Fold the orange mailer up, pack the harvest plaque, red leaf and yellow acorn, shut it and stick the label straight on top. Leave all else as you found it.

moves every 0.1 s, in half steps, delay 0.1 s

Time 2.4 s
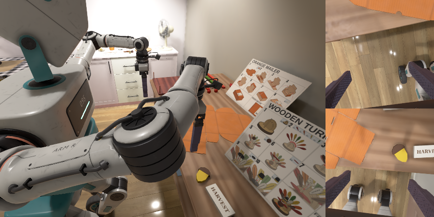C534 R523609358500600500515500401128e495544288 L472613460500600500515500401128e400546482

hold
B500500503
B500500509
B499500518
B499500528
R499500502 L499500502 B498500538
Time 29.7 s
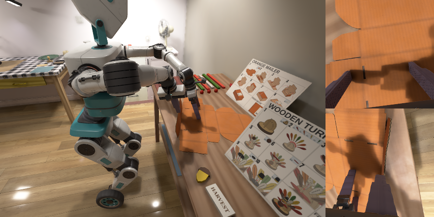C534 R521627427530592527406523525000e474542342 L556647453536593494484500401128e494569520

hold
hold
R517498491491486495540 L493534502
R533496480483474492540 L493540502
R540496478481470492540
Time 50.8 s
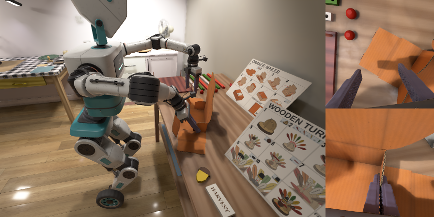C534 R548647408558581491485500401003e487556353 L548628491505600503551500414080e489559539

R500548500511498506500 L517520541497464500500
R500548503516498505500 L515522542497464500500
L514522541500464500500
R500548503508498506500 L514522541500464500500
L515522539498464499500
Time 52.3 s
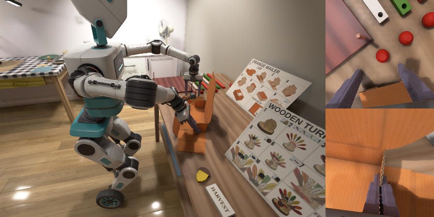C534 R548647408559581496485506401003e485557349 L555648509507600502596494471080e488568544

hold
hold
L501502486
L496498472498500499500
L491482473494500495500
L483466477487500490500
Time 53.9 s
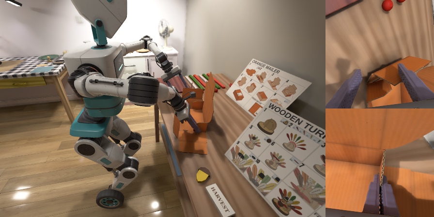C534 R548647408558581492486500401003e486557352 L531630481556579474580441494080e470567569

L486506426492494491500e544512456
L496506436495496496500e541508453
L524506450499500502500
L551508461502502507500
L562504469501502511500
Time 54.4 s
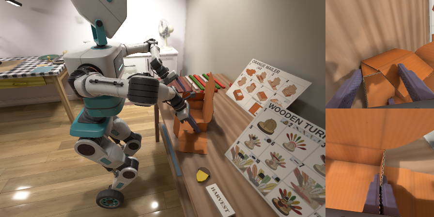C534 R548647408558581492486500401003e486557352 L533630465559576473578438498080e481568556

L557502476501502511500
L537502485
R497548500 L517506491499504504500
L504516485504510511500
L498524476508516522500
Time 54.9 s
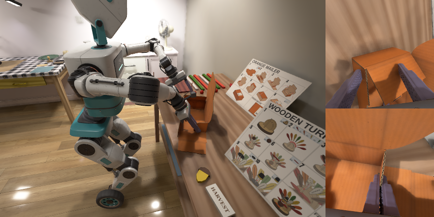C534 R548647408558581491485500401003e487557352 L539630462551582473584445494080e484566551

L500530474511518529500
L502532481509518530500
L503536492510522526500
L503542502511522521500
L504532505507514513500
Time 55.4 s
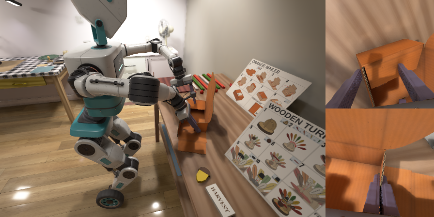C534 R548647408558581491485500401003e487557352 L539637458527593475591467474080e489566542

L504522505
hold
hold
hold
L499518514507514498500
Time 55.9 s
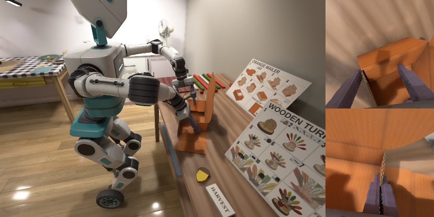C534 R548647408558581491485500401003e487557352 L539638458525593474590468471081e489567541

L493520522512528491500
L492520524513532490500
L493518522515532491500e493494515
L496518522515532491500e495490509
L501516521515532491500
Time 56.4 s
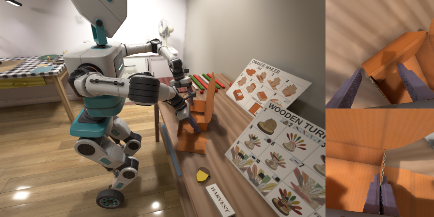C534 R548647408558581491485500401003e487556353 L536640462528593476574463443081e487566545

L502512520515534494500
L506510518516534492500
L511510516516532492500
L514508511516532492500
L518508509517532491500
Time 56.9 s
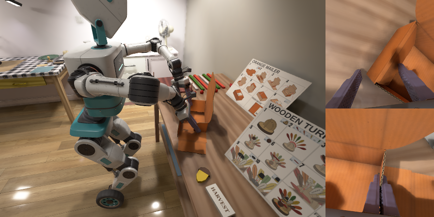C534 R548647408558581491485500401003e487557352 L537640465529593479548467419080e487564546

L522508507517532491500
L525508504519532492500
L528506504519532492500
L528506499519532492500
L530506498519530492500
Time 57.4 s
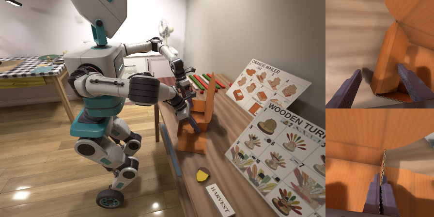C534 R548647408558581491485500401003e487557352 L543640465532593484518478404080e489563541

L528508496519530492500
L529508495519530492500
L531508493519530492500
L529506492519528492500
L521506496512518494500
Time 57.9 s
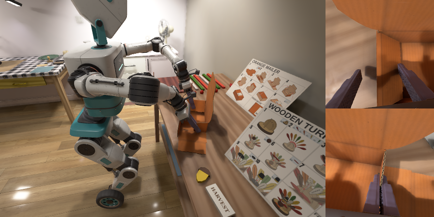C534 R548647408558581491485500401003e487557352 L549641463536593491488494401080e491562534

hold
hold
hold
L514510498506504499460
L522516494508508499460
L518520496506506499460
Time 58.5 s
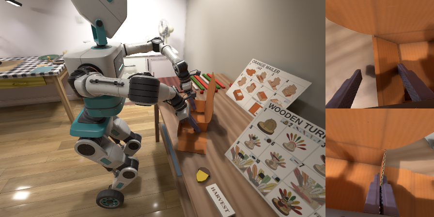C534 R548647408558581491485500401003e487557352 L551641463537592492483499401080e492562531

L510520500
L506516502502500501460
L506510502502500501460
L505506504502500501472
L507506511
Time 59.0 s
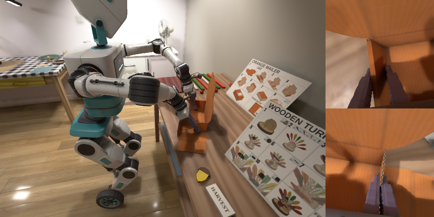C534 R548647409558581491485500401003e487557352 L553643462537593492481499402021e492563531

hold
L504510498
L506518499
L504528501
L505538504
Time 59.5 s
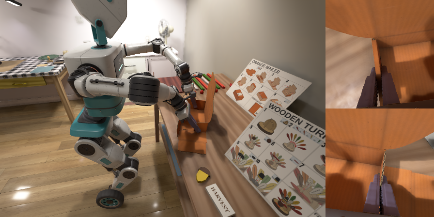C534 R548647409558581491485500401003e487557353 L553643464537593493482500402009e492563531

L506548505
L505556506
L505562509
L503556510
L501544508
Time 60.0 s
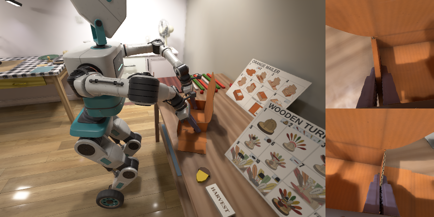C534 R548647409558581491485500401003e487557353 L553647464539592493482500402010e492565531

L500532503
L500522497
L500520497
hold
hold
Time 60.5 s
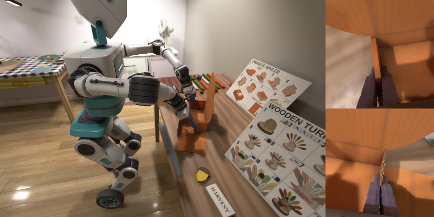C534 R548647409558581491485500401003e487557352 L553647464539592493482501402009e492565531

R496536499501500506511
R493524499501502506500
R493514499501504506500
R493504499500504503500
R495504496500504503500
hold
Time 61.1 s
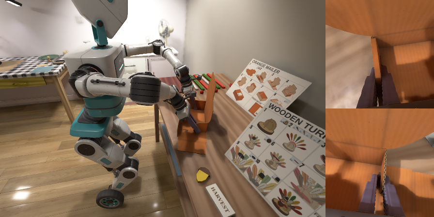C534 R547647409557581490483500402014e487556353 L553647463539592493481501402009e492565531

hold
R499498502
R485476503
R471448505
R461426505
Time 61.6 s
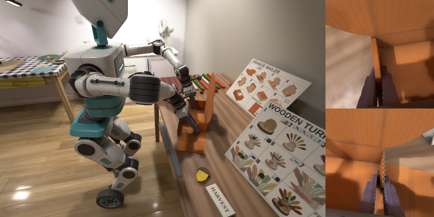C534 R545643409556582490482500402014e485553351 L554647463539592493481501402009e492565531

R465422496
R505448464498500499500
R548478431e463492456
R565496419e466504459
R564504428500500497500e476512469
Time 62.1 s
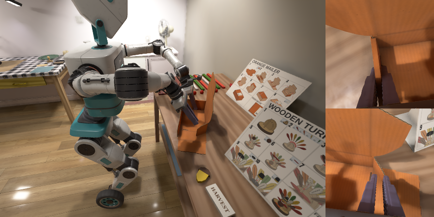C534 R546628399557581489482500402014e476548342 L554647463539592493481501402009e492565531

R552526452
R540546478
R523552500
R501546518500500503500
R475530549503500510500
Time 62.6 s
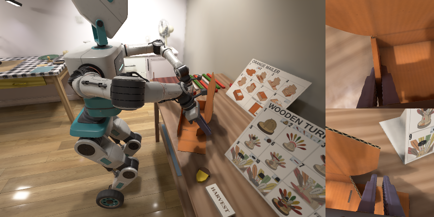C534 R556637392558581489482500402014e478553342 L554647463539592493481501402009e492565531

R457514578503500515500
R469510595503500522500
R495510598504500524500e550494582
R523508581504500518500e540498572
R539504551e528504555
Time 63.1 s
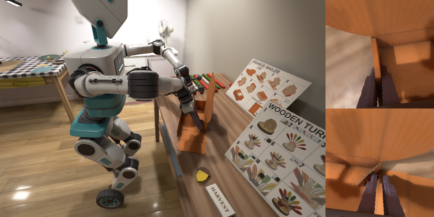C534 R550640413544590491482500402013e489552359 L554647463538592493481501402009e492565531

R530504521502500504500
R514502505
R504500501501498498500
hold
hold
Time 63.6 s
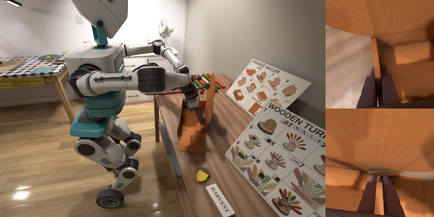C534 R554640418542591492482500402013e491553362 L554647463538592493481501402009e492565531

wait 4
R503500500
hold
R503502500
hold
R492490497500502503500
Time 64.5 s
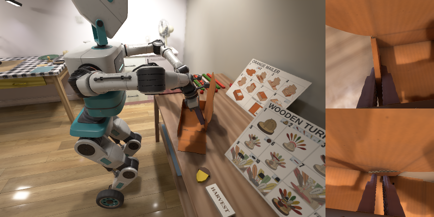C534 R554640418542590492482500402014e491553362 L554647463538592493481501402009e492565531

R474470495501502506500
R453450492503500512500
R434442487504500524500
R419450477505500529500
R408472469505500526500
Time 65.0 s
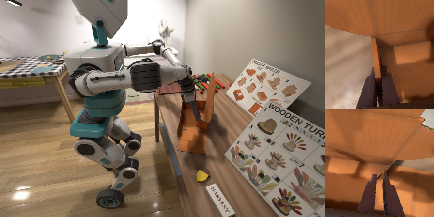C534 R543628415531595494482500402014e485546354 L554647463538592493481501402009e492565531

R401490461503500525500
R399498460503500525500e459496448
R409512464503500522500
R426534471504500518500
R452552480502500514500
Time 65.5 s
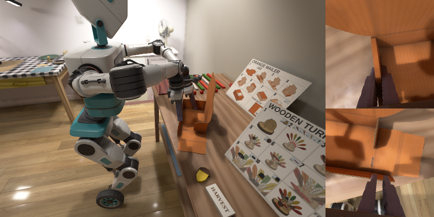C534 R517627406511599498482500402014e475547341 L554647463538592493481501402009e492565531

R482558491
R509554495
R531546489
R551532489
R572518495e525506527
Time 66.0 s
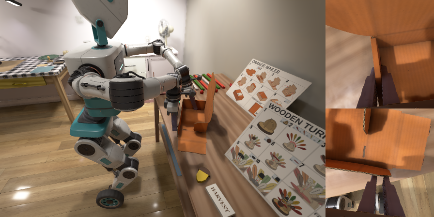C534 R517640402507600499482500402014e477553341 L554647463538592493481501402009e492565531

R582510515e537502544
R574504542e544504557
R550502566e544502564
R520502579e538498565
R495500575
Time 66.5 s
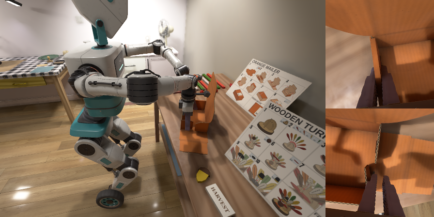C534 R533642412506600499482500402013e488554356 L554647463538592494482501402009e492565531

R478500554
R481494528
R500478503
R510460487
R513446480
